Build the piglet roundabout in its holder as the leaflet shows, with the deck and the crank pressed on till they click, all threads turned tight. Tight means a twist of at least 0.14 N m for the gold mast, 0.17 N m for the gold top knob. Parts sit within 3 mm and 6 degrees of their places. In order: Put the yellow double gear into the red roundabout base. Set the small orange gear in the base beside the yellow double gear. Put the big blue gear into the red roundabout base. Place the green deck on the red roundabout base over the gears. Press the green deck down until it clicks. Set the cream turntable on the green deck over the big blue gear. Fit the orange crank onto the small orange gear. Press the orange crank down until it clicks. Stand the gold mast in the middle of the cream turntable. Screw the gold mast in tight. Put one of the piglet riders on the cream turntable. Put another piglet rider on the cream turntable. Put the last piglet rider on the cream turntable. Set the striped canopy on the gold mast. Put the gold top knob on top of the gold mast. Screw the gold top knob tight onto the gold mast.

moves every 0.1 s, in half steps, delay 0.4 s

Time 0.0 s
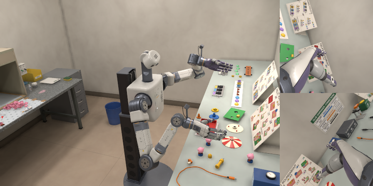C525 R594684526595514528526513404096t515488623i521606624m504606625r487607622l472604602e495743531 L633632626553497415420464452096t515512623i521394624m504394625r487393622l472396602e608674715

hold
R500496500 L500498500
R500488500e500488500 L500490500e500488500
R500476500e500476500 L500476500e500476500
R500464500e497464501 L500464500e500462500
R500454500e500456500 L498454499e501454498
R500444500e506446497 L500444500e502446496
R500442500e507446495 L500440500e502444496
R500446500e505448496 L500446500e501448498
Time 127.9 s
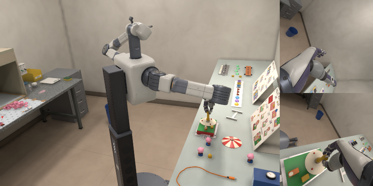C525 R606714619499600500476500597016t514532623i524562625m506562625r490543556l478541551e593635524 L510582743585497553549464420096t515512623i521394624m504394625r487393622l472396602e427620735

R496500498501500498500t503509497i499495498m500496498
R496498498501502498500t501503499i500498499m500499499
R496498498501498498500t500499500i500501500m500501500
R496498498500490500500t500497500i500503500m500503500
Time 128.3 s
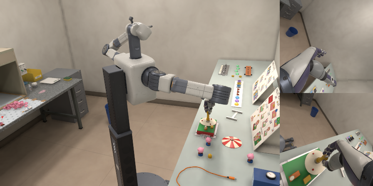C525 R606715619499600500481500598016t514532623i524563625m506562625r490543556l478541551e593634524 L510582743585497553549464420096t515512623i521394624m504394625r487393622l472396602e427620735

R498500499500472500500t500496500i500504500m500503500
R498500499499452497500i500503500
R500500500499422497500t500499500m500501500
R502500501501398498500i500501500r500500501l500500501
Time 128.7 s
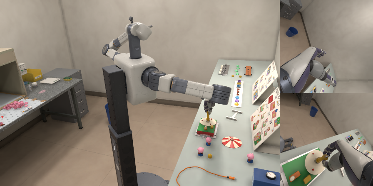C525 R606714619500600500482499598018t514531623i524564625m506564625r490543556l478541551e593634523 L510582743585497553549464420096t515512623i521394624m504394625r487393622l472396602e427620735

R503500504500382500500
R502500505500376500500t501499501r500499502l500500503
R500500504498374499500t501498501m500501500r500497504l500499503
R499500502498374499500r500497504l501498505
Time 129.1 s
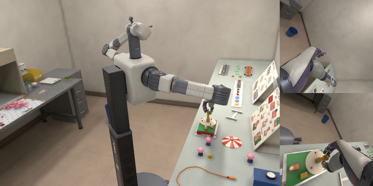C525 R606714619501600500448500586024t514528623i524567625m506567625r490543556l478541551e594637527 L509582743585497553549464420096t515512623i521394624m504394625r487393622l472396602e427620735

R500500500498374499500r500499506
R502500501498374499500t500499500r500501504l500500503e504486604
R501500503496374498500r500501503l500500502
R501500503497374496500r500500502
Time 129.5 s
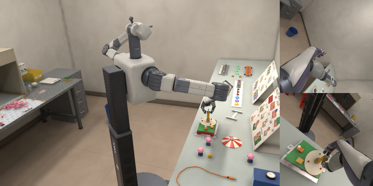C525 R606715619500600501403500523026t514527624i524568625m506568625r490540560l478541554e598641545 L509582743585497553549464420096t515512623i521394624m504394625r487393622l472396602e427620735

R500500500497374496500
R500500500499374497500l500500501
R501498498499376497500
R500500500498374499500
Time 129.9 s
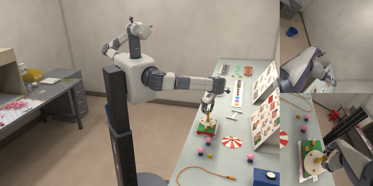C525 R606714620499600501416500446028t514526624i524568625m506568625r490541565l478540558e599639564 L509582743585497553549464420096t515512623i521394624m504394625r487393622l472396602e427620735

R500500500498374499500e504456500
R498500499498376499500
R498498499501378498500
R498500499500376500500
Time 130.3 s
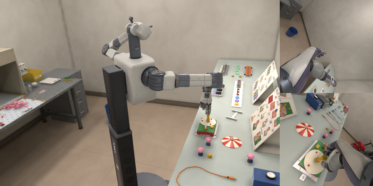C525 R606714620500600501481501402028t514526624i524568625m506568625r490540566l478539559e599635572 L509582743585497553549464420096t515512623i521394624m504394625r487393622l472396602e426620735

R498500499500376500500
R499500497500376500500
R499500497500378500500e503476413
R499500497500380500500t501505500i500495500m500496500e498490395
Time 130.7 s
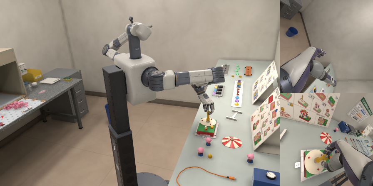C525 R605714620500600501558500419028t514526624i524568625m506568625r490540566l478540559e600627571 L509582743585497553549464420096t515512623i521394624m504394625r487393622l472396602e427620735

R499500497501400498500e495504398
R499498497503428499500i500497500m500496500e491512418
R498500499502458501500t500502499i499497499m500499499e492518442
R499500502502478501500t501512497i498492498m500495498r500500498l501500498e494522461
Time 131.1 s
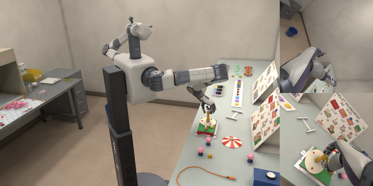C525 R605714619499600500599500486027t514526624i524568625m506568625r490540566l478540559e601620560 L509582743585497553549464420096t515512623i521394624m504394625r487393622l472396602e427620735

R501500503502498501500t502522492i498486496m500491496r500500497
R500502500500512500500t503529487i498482493m499487494r500500497l501500497e499522497
R500500500500538500500t503523491i498485495m500490496r500500497
R499500502500562500500t504525490i497483494m500488495r500500497l500500498
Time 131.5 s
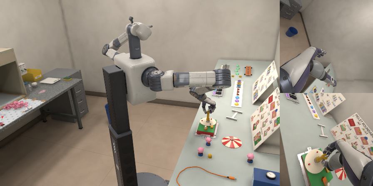C525 R605714619500600500596500529019t515531624i524566626m506564625r490540566l478540559e600621544 L510582743585497553549464420096t515512623i521394624m504394625r487393622l472396602e427620735

R501500503500588500500t504522491i497484495m500489496r500500497l500500498
R500500504500606500500t504520492i497486496m500490496r500500497l500501498e506532582
R498500504500618500500t504517494i498488496m500492497r500501497l500501498e503530590
R501500503500620500500t503514495i498489497m500494498l500501498
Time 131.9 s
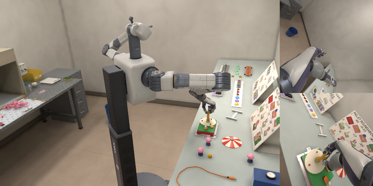C525 R605714619500600500599500517014t514535623i525565625m506562624r490540562l479540556e599625543 L510582743585497553549464420096t515512623i521394624m504394625r487393622l472396602e427620735

R501500503499620502500t503512496i498490497r500501498l500501498e495526574
R502500501499622502500t503511496i498491497m500495498l500501498e495496574
R500500500499620502500t503510497i498492498m500496499r499501499e495482570
R502500501498620499500e495482554
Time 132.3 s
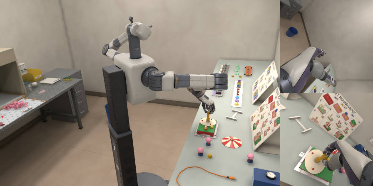C525 R605714619500600501588500452014t515534623i525565626m506562624r490541558l479541553e601631557 L509582743585497553549464420096t515512623i521394624m504394625r487393622l472396602e427620735

R502500501500618500500t503514495i498491497m499496498r499501499
R503500499500618500500t502515495r500502499e497518510
R502500496501618503500i498490497m500495498
R502500496499618502500t503517495i498489497m500495498
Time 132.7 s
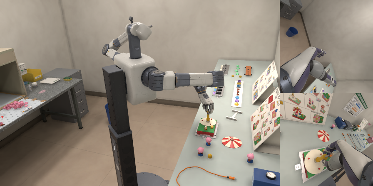C525 R605715620500600501529501404015t515533623i524564626m506561624r490542557l478542551e600632570 L509582743585497553549464420096t515512623i521394624m504394625r487393622l472396602e427620735

R500500496500618500500t503519494i498488497m500494498
R500500496500618500500
R500500496502618501500t504518494i499490497m500495498
R498500495502620501500t504515495i499492497m500497498
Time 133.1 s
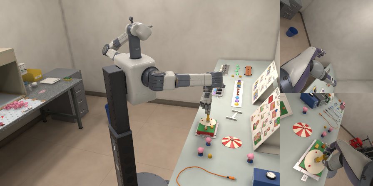C525 R606715620500600500455500411015t515532623i524564625m506561624r490543556l478542551e599634573 L509582743585497553549464420096t515512623i521394624m504394625r487393622l472396602e427620735

R498500495502618501500t504513496i499493498m500498499
R498500495500620500500t504511497i498494498m500499499
R497500494502618501500m500499500
R497502494502620501500i499494498
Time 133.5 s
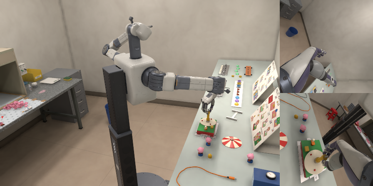C525 R606714620500600500403500476015t514532624i524563626m506560624r490543556l478542551e600639561 L510582743585497553549464420096t515512623i521394624m504394625r487393622l472396602e427620735

R497502494502618501500t504512497m500498499
R496500495500616500500
R496500495501602498500t507512497m500495499
R495500497503584499500
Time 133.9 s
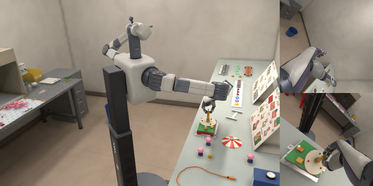C525 R606714620500600500409500543016t514531624i524563625m506561624r490543556l478542551e598640546 L510582743585497553549464420096t515512623i521394624m504394625r487393622l472396602e427620735

R496500498503560499500
R498500499503536499500t506508498i499497499m500494498
R500500500501518498500t500503499i499500500m500497499
Rt496499500i500502501m500501500
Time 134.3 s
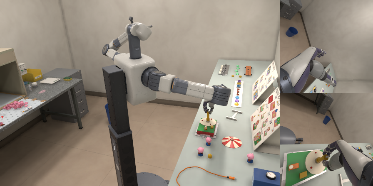C525 R606715619500600499459501591015t512533623i524561625m506564625r490543556l478542551e594638529 L509582743585497553549464420096t515512623i521394624m504394625r487393622l472396602e427620735

Rt496497500i501504501m500503500
Rt497495500i501506500m500505500
Rt500493500i500506500m500505499r500498504l500498504
Rt502495500m500501499r500499503l500499503
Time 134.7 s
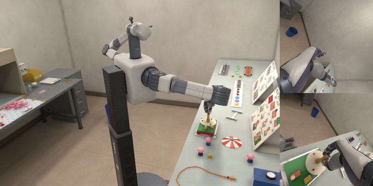C525 R606715619500600500481500598016t515532624i524561625m506565626r490543556l478542551e592636523 L509582743585497553549464420096t515512623i521394624m504394625r487393622l472396602e427620735

Rr500498506l501498506
Rt502499500i500501500m500499500r500499504
Rr500500504l500500503
Rr500500502l500500502
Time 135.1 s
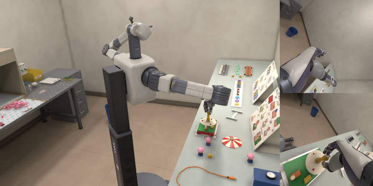C525 R606715619500600500481500598028t512526624i524567625m506571625r490542558l478540553e592635523 L509582743585497553549464420096t515512623i521394624m504394625r487393622l472396602e427620735

Rr500500502
hold
Rr500500502l501500501
R502500501500496500500t500502500i499498500m500499500r500499501
R506498501500488500500t501508499i499495499m500496499r500499499l500500499
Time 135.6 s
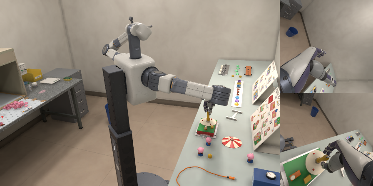C525 R606715619500600500481500598030t515524624i524569625m506570625r490541564l478539558e592635523 L509582743585497553549464420096t515512623i521394624m504394625r487393622l472396602e427620735

R508498502500474500500t500503500i499498500m500498500r500499500l499500500
R505498503500456500500t501509498i500496499m500495499r500500498l500500498
R503500504500440500500t500496501i500502501m500501501r500500501l501500501
R501500503500432500500i500502500l501500501
R501500503500428500500t499494501i500503500
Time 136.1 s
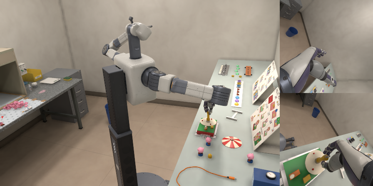C525 R607714619500600500474500597022t515529624i523566625m506567625r490540565l478539559e593636524 L509582743585497553549464420096t515512623i521394624m504394625r487393622l472396602e427620735

R499500502500428500500t499498500m500501500
R499500502500430500500t500505500i500496500m500495500
R502500501500438500500i500496500
R502500501498452499500i500496500m500495500
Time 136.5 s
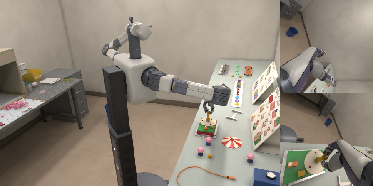C525 R607714619500600500442500581026t515527624i523567625m506567625r490540566l479539559e594639529 L509582743585497553549464420096t515512623i521394624m504394625r487393622l472396602e427620735

R502500501498470499500t500504500i500496500m500496500
R500500500498486499500t500506498i500497499m500496498
Rt502523492i499489497m499489495r500501498l500500498
Rt504535483i497482493m499483491r500500497
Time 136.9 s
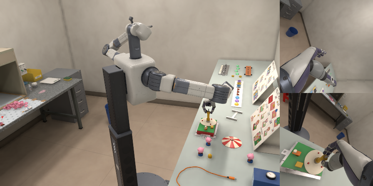C525 R607714620500600501413499550020t515530624i523565625m506564626r490540566l479539560e597641540 L509582743585497553549464420096t515512623i521394624m504394625r487393622l472396602e427620735

R500500500499502502500t504533484r500500497l501500497
R498500499500510500500t504532485r500500497
R498502499500524500500t503530487m499484493r500500497l501501497
R498502499500534500500t503528488i498484494m499485493r500500497
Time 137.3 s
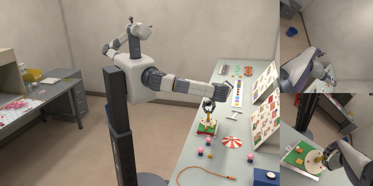C525 R607714620500600500409500541014t515533624i524563625m506561625r490541564l479539558e598641544 L509582743585497553549464420096t515512623i521394624m504394625r487393622l472396602e427620735

R498504499500540500500t504526489i498486495m499486494r500500497l500500498
R500504500500542500500t505523491i498488496m499488494r500501497l500500498
R500504500500542500500t506521493i498490497m499489495l500500498
R500504500500540500500t508519493i498492497l500501498
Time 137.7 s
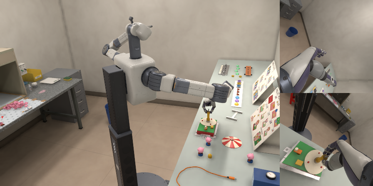C525 R607714620500600500413500549014t514533624i523562625m506561625r490540561l479540555e597641542 L509582743585497553549464420096t515512623i521394624m504394625r487393622l472396602e427620735

R502504501500540500500t509519494m500489496r499501498e491488466
R502504501500542500500t510518494i498493498m500490496l500501499
R503504499500542500500t511521493i498492498m500488496r499501499l500501499
R501504498500542500500t512522492i498491497m499488495r500502499
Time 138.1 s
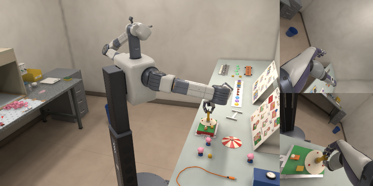C525 R607715619500600500429500570014t510533623i524561625m506562625r490541558l479540552e596641536 L509582743585497553549464420096t515512623i521394624m504394625r487393622l472396602e427620735

R501504498500542500500
R499504497500542500500t513521493
R501504498501542498500
R501504498501536498500
